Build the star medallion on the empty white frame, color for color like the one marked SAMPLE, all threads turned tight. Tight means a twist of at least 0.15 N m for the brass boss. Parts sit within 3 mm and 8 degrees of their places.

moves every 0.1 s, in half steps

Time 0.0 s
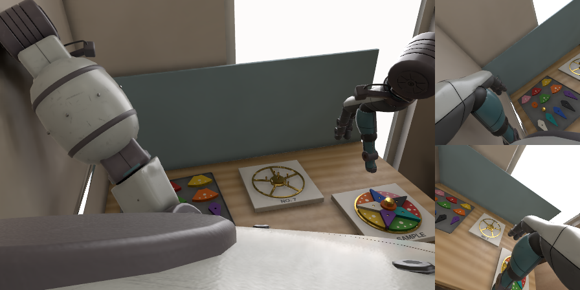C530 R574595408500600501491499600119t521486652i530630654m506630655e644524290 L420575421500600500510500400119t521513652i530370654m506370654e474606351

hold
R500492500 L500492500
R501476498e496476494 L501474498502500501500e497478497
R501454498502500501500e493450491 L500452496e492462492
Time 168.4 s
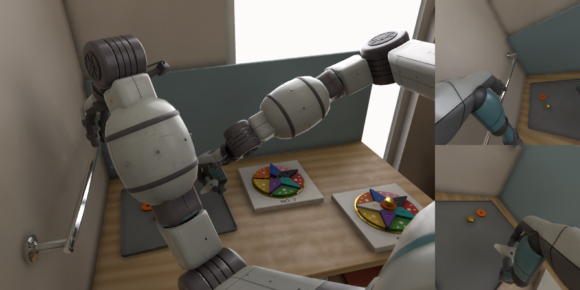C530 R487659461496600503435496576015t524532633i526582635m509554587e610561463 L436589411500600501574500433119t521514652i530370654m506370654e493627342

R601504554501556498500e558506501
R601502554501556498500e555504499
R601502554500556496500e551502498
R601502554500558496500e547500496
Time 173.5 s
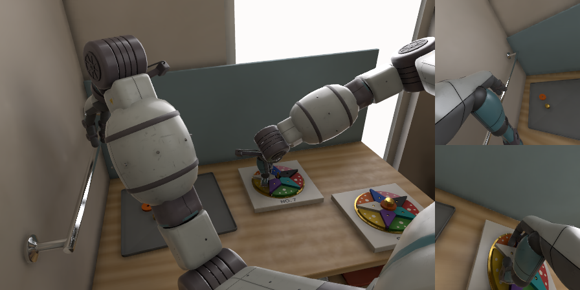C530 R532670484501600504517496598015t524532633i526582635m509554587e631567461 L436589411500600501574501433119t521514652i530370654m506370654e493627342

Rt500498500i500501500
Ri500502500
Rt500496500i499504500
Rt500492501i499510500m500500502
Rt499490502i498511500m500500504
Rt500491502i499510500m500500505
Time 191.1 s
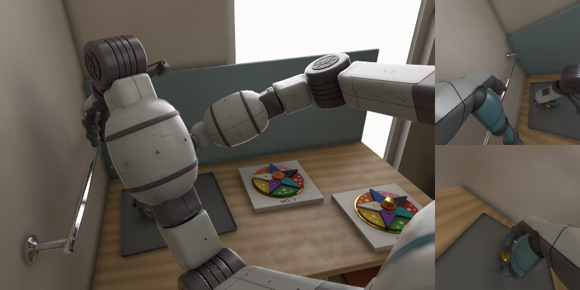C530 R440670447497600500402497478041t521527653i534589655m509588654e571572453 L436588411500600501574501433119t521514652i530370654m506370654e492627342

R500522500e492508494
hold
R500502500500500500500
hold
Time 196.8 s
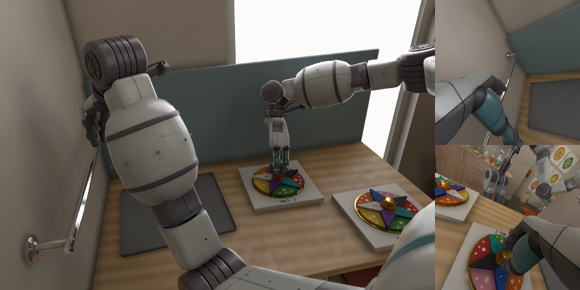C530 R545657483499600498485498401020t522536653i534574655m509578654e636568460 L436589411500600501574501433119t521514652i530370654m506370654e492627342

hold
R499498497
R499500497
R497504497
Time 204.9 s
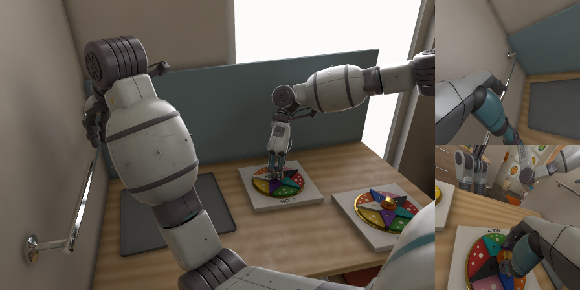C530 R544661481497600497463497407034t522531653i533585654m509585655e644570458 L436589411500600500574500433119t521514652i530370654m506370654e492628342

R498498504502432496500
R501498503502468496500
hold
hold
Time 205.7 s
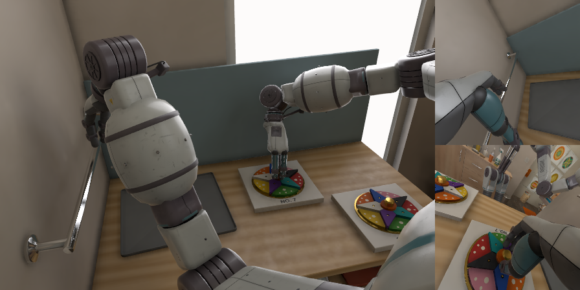C530 R544660482499600498484498401034t522531653i533585654m509585655e635572460 L436589411500600501574501433119t521514652i530370654m506370654e492627342

hold
hold
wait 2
Rt500502500i500499500m500498500
Rt500505500i500496500m500495500
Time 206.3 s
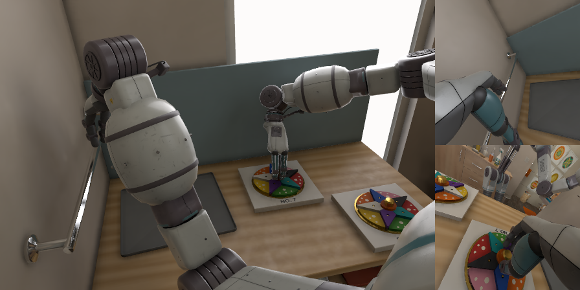C530 R544661482499600498484498401033t522531653i533585654m509585655e635572460 L436589411500600501574501433119t521514652i530370654m506370654e492627342

Rm500495500
R502500501t500504500i500496500m500495500
R502500501500502500500t500499500i500496500m500495500
Ri500496500m500495500
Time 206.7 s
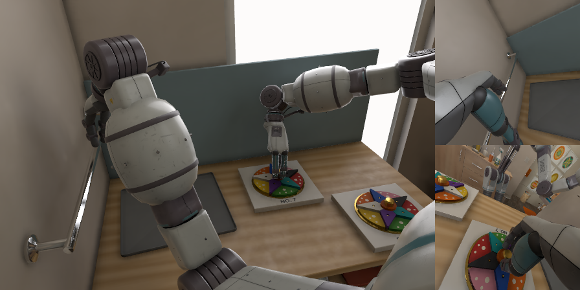C530 R544660482499600498484498401024t522535653i533580654m509578655e635572460 L436589411500600501574501433119t521514652i530370654m506370654e492627342

Ri500496500m500498500
R500500500500506500500i500496500m500500499
R502502501500532500500i500496500e530490495
R503502499500564500500t500501500i500501500m500499500
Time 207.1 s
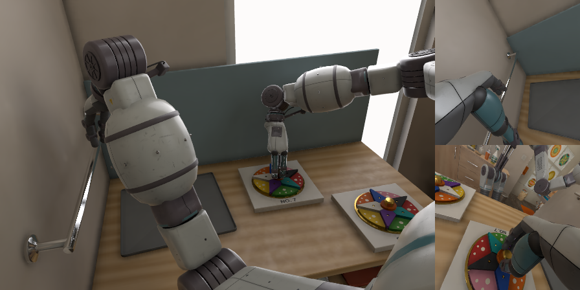C530 R544661482499600498475498403023t522533653i534576655m509577654e638572459 L436589411500600501574501433119t521514652i530370654m506370654e492627342

R503500497500592500500t500506499i500499499m500497499
R502500496500608500500t501510498i499497499m500494499e610478471
R502500496501608503500t501512497i499495499m500493498
R502500496501600503500
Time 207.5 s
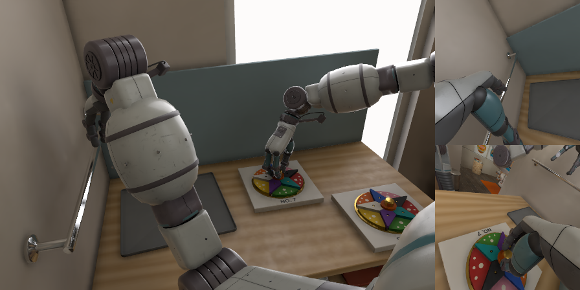C530 R544661482499600499419499441019t521536653i533575654m509577655e656567455 L436588411500600501574501433119t521514652i530370654m506370654e492627342

R502500496501586503500t501511497m500492497
R502500496501570503500i500496499
R502500496501558503500t502511498e537478485
R502500496499552502500
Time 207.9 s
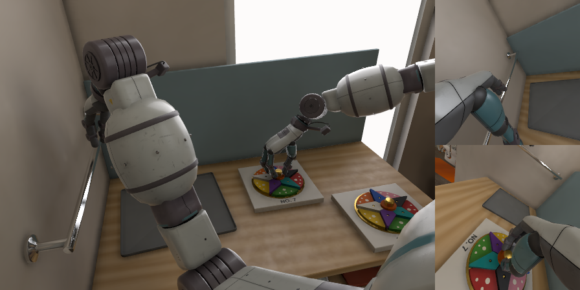C530 R544661482498600500401498484019t520536653i533574654m509577655e668563450 L436589411500600501574500433119t521514652i530370654m506370654e492627342

R502500496500550500500
R502502494500548500500
R500502494500548500500
R500502494500548500500
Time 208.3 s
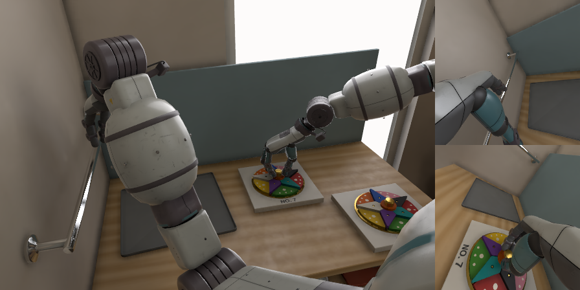C530 R544661482498600500403498523019t520537653i534574654m510578655e671561449 L436589411500600501574500433119t521514652i530370654m506370654e492627342

R500502496500548500500t504510497
R502502496500548500500
R500502494501550498500
R500502494501558498500
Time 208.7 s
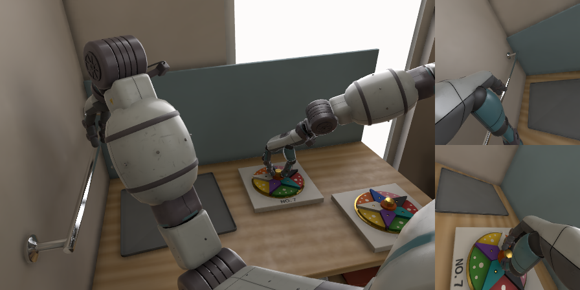C530 R544661482498600501413498550018t521537653i534574654m510578655e672563448 L436589411500600500574500433119t521514652i530370654m506370654e492627342

R500502496501566498500
R500502496500572500500
R498502495501584498500
R497502497501602498500e425534529
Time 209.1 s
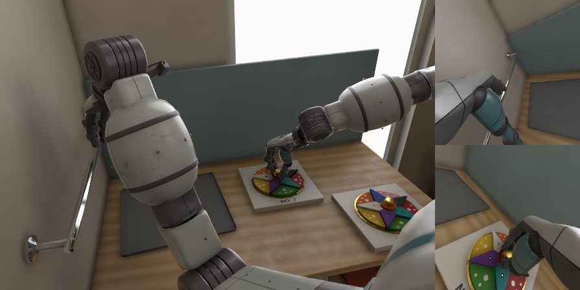C530 R544661482498600501452498588018t522538653i534575655m510578655e667567450 L436589411500600500574501433119t521514652i530370654m506370654e492627342

R497502497501614498500
R499502497501620498500
R499502497500622496500e379550529
R499500497500622496500
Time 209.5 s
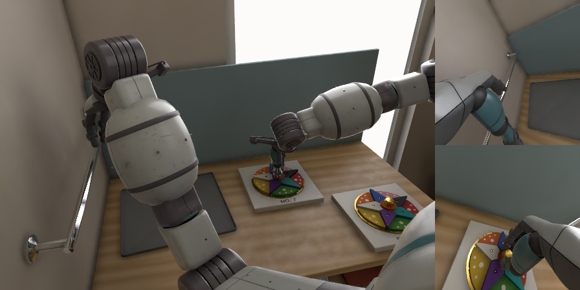C530 R544661482499600502531499595018t523537653i534575655m510578655e647576456 L436589411500600500574501433119t521514652i530370654m506370654e493627342

R499500497500612496500
R499500497500598496500e414540507
R499500497500564496500t500509498i499495498
R499500497499530497500
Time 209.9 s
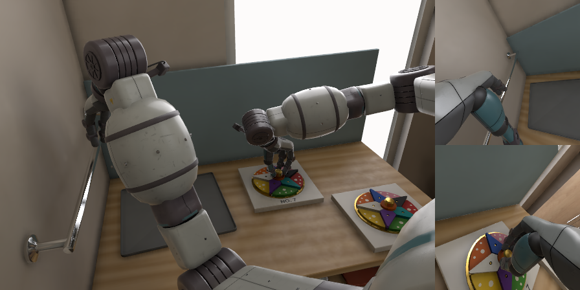C530 R544661482501600502583498556018t524537653i534575654m510577655e631583458 L436589411500600500574500433119t521514652i530370654m506370654e492628342

hold
R500500496
hold
Rt499509498i499496499
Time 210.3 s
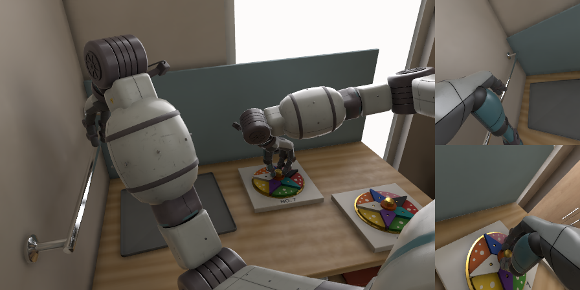C530 R544661482501600501585498553018t523537653i534575654m510577655e630584458 L436588411500600501574501433119t521514652i530370654m506370654e492627342

Rt500504499i499498499m499496498
Rt500499500i500500499m500499500
R500500496500498500500i500501500m500501500
Rt500499500
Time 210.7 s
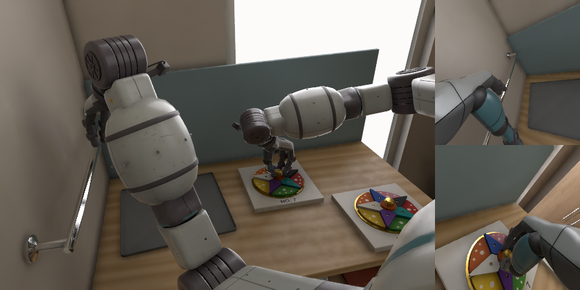C530 R544661482502600501585498553021t524536653i534577654m509579655e630584458 L436588411500600501574501433119t521514652i530370654m506370654e492627342

R499500497500478500500t500499500i500501500m500501500
R499500497500448500500t500498500i500501500m500501500
R499500497500416500500t500495500i500505500m500506500e562466496
R500502496499396502500t499495500i499508500m500508499
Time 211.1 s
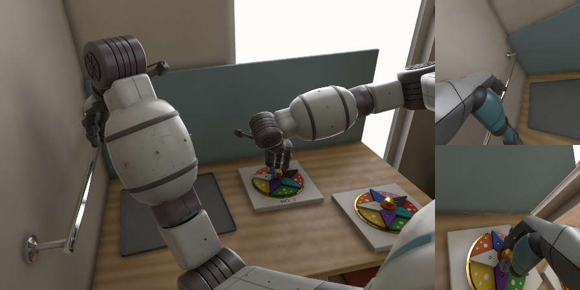C530 R543661482502600502556497583028t523533653i534580654m509582655e636580458 L436588411500600501574501433119t521514652i530370654m506370654e492627342

R502500496499384502500t498497500m500507499
R504502495499380502500i499503500m500502499e617450476
R503500497498380504500m500499500
R501498498498382504500
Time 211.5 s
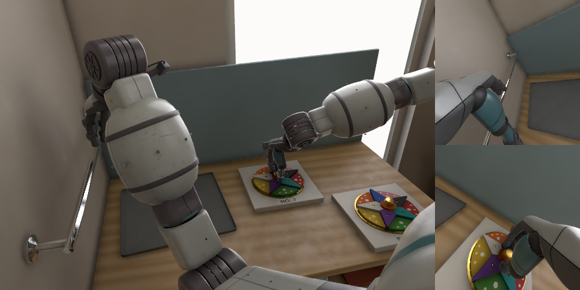C530 R543661481501600503486498599035t522531653i533585654m509586654e657571454 L436588411500600501574501433119t521514652i530370654m506370654e493627342

R503500497498394504500
R504498500498412504500
R504500502497424503500
R501500503497432503500
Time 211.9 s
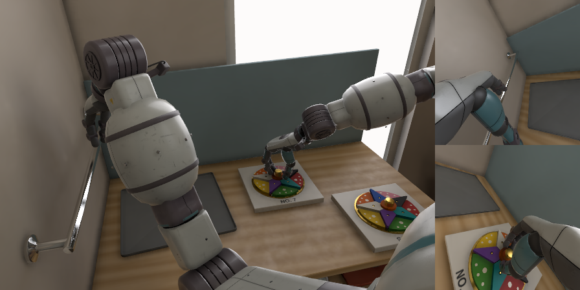C530 R544661481500600502424499565034t522531653i533585654m509585654e670565449 L436588411500600501574501433119t521514652i530370654m506370654e493627342

R501500503497440503500e515478495
R501500503497448503500
R501500503498452504500
R501500503499454502500
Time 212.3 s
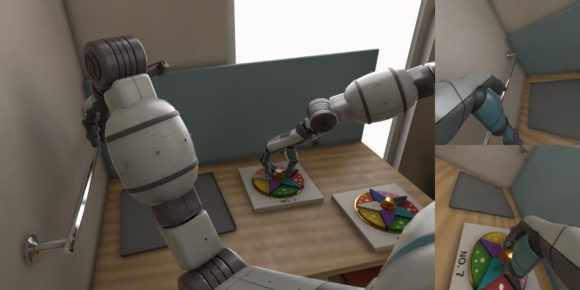C530 R544661481498600502406498533034t522531653i533585654m509585654e672562448 L436588411500600501574501433119t521514652i530370654m506370654e492627342

R501500503497454501500
R499500502497454501500
R498500504497452501500
R498500504500452500500
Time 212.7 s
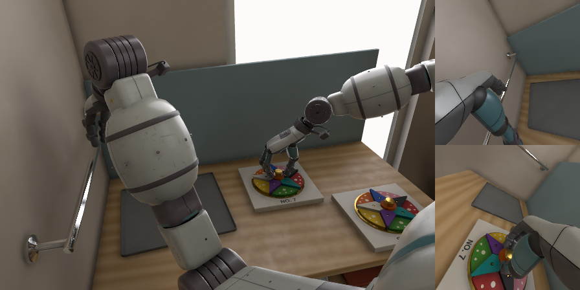C530 R544661481498600500400498500034t522531653i533585654m509585654e670562449 L436588411500600501574501433119t521514652i530370654m506370654e492627342

R499500502500452500500
R502500501498450499500
R502500501498438499500
R501500503498426499500
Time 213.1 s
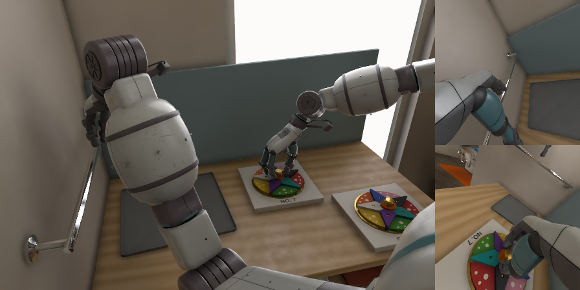C530 R545661481498600500405498468034t522531653i533585654m509585654e665565452 L436588411500600501574501433119t521514652i530370654m506370654e492627342

R498500504500416500500
R498502504501402498500
R498502504499390497500
R498500506499394497500
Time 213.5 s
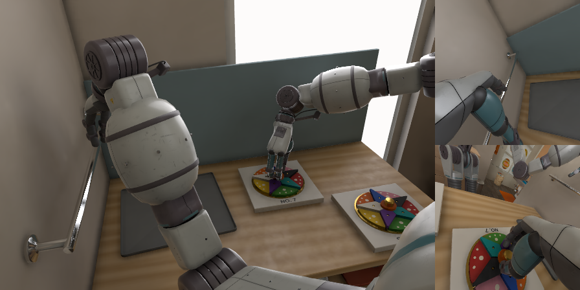C530 R544661482497600498454497411034t522531653i533585654m509585654e648571457 L436588411500600501574501433119t521514652i530370654m506370654e492627342

R498498506499412497500e404514520
R499500502500448496500
R500500500502478496500
R504500502502496496500
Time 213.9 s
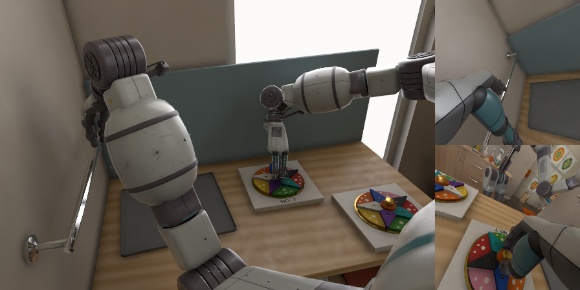C530 R544661482498600497485497401034t522531653i533585654m509585654e636573459 L436589411500600501574501433119t521514652i530370654m506370654e492627342

hold
Rt500501500i500499500m500499500
Rt500504500i500496500m500496500
hold
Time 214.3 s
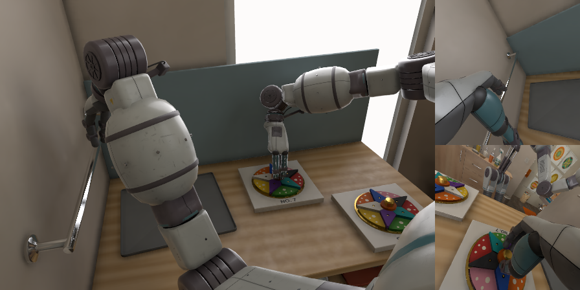C530 R544661482499600497484497401030t522533653i533583654m509583654e636573459 L436589411500600501574501433119t521514652i530370654m506370654e493627342

Rt500504500i500496500m500496500
Rt500503500i500496500m500496500
R503502499500502500500t500503500i500496500m500496500
Rt500498500i500496500m500496500
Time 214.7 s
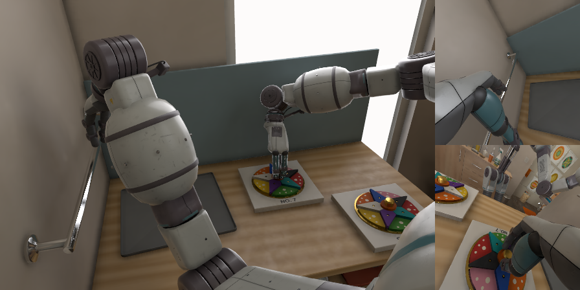C530 R544661482499600498484497401023t522535653i533578654m509579654e636573459 L436588411500600501574501433119t521514652i530370654m506370654e492627342

Ri500496500m499500500
R500500500500506500500i500496500m500501500
R500500500500532500500i500495500
R501500498500564500500t500502500i500500499m500499500
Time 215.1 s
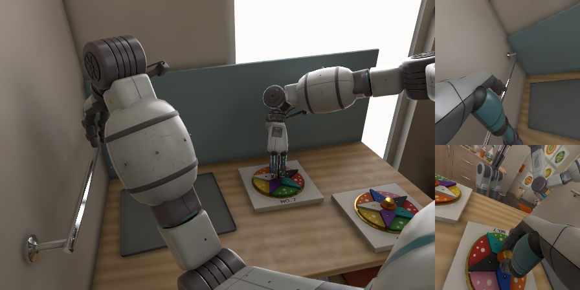C530 R544661482500600498470498405023t522533653i534574655m509579654e638573459 L436589411500600501574500433119t521514652i530370654m506370654e493627342

R503500497502592501500t500506499i500499499m500497499e596480480
R503500497502610501500t501511498i499497498m500495498
R501500498502608501500t501511498i499495499m500495499
R501500498501598503500m499494498
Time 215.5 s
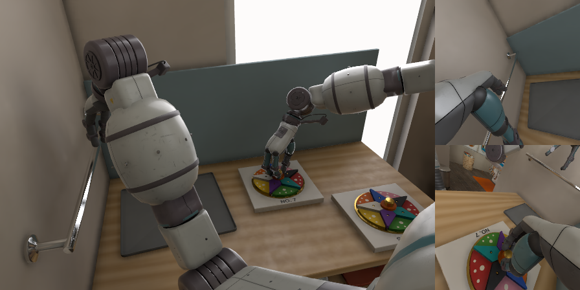C530 R545661482500600499419499441019t521537653i533574654m509578654e657569454 L436588411500600501574501433119t521514652i530370654m506370654e492627342

R499500497500586504500i499495499
R501502498501570503500t502510498i499495499m499493498e552472481
R501502498501558503500
R501502498502550501500
